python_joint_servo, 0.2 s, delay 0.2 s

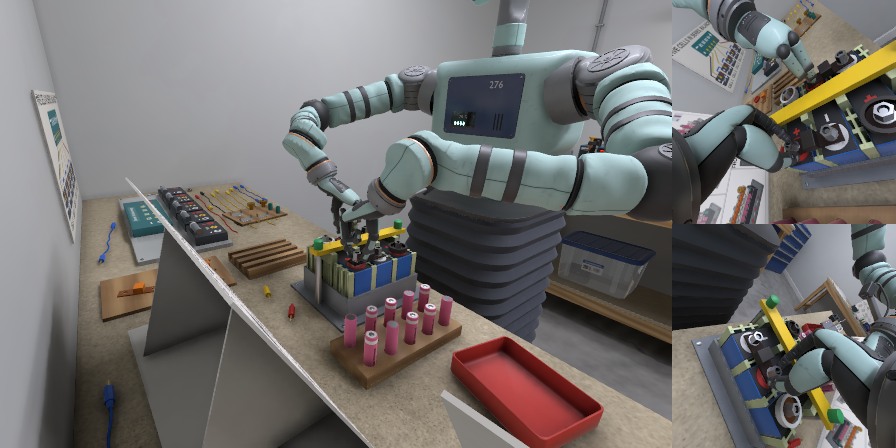R joints 66 41 -69 90 128 -76 -41, 419 -50 123, 0 -1 -100, -40 92 -1, 6, tips 12 26 105, 13 52 106, 5 37 55. L joints 54 42 -56 98 89 -67 11, 470 57 122, 0 1 -100, -40 92 1, 6, tips 12 -27 104, 14 -55 106, 5 -37 55. Torso joints 352. Base. Camera 822 481 378, -54 -77 -34, -82 57 2
right.servo_j([1.148, 0.724, -1.205, 1.571, 2.233, -1.322, -0.721])
right.gripper.move(0.006)
right.move_thumb(0.012, 0.026, 0.105)
right.move_index(0.013, 0.052, 0.106)
right.move_middle(0.005, 0.037, 0.055)
left.servo_j([0.944, 0.726, -0.969, 1.707, 1.548, -1.176, 0.184])
left.gripper.move(0.006)
left.move_thumb(0.012, -0.027, 0.104)
left.move_index(0.014, -0.055, 0.106)
left.move_middle(0.005, -0.037, 0.055)
torso.move(0.352)
base.move(0.000, 0.000, 0.000)

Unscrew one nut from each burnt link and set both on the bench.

right.servo_j([1.127, 0.885, -1.306, 1.957, 1.347, -0.930, 0.542])
right.gripper.move(0.011)
right.move_thumb(0.013, 0.022, 0.104)
right.move_index(0.012, 0.056, 0.105)
right.move_middle(0.005, 0.037, 0.061)
left.servo_j([1.090, 0.543, -0.966, 1.240, 2.266, -1.668, -0.795])
left.gripper.move(0.009)
left.move_thumb(0.012, -0.024, 0.104)
left.move_index(0.013, -0.055, 0.106)
left.move_middle(0.005, -0.037, 0.059)
